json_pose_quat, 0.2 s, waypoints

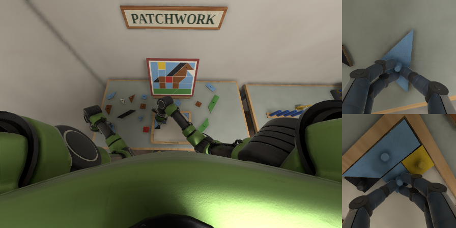R 362 46 836, 9 -7 -99, 79 -60 12, 2, tips 0 -11 145, 12 11 148, -12 6 146. L 318 467 827, 10 -7 -99, -83 54 -12, 2, tips 0 10 145, 12 -12 147, -12 -6 146. Base. Head -2 69. Camera 88 -1 1674, 36 -1 -93, -4 -100 0
{"right": {"position": [0.362, 0.046, 0.836], "rotation": [0.054, 0.894, 0.443, 0.025], "gripper": 0.002, "thumb": [0.000, -0.011, 0.145], "index": [0.012, 0.011, 0.148], "middle": [-0.012, 0.006, 0.146]}, "left": {"position": [0.318, 0.467, 0.827], "rotation": [0.028, -0.475, 0.878, -0.054], "gripper": 0.002, "thumb": [0.000, 0.010, 0.145], "index": [0.012, -0.012, 0.147], "middle": [-0.012, -0.006, 0.146]}, "base": [0.000, 0.000, 0.000], "head": [-0.037, 1.199]}

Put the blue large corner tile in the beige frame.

{"right": {"position": [0.361, 0.046, 0.835], "gripper": 0.000, "thumb": [0.000, -0.009, 0.145], "index": [0.012, 0.009, 0.147], "middle": [-0.012, 0.005, 0.146]}, "left": {"position": [0.318, 0.467, 0.836], "gripper": 0.000, "thumb": [0.000, 0.005, 0.143], "index": [0.012, -0.007, 0.145], "middle": [-0.012, -0.005, 0.146]}}
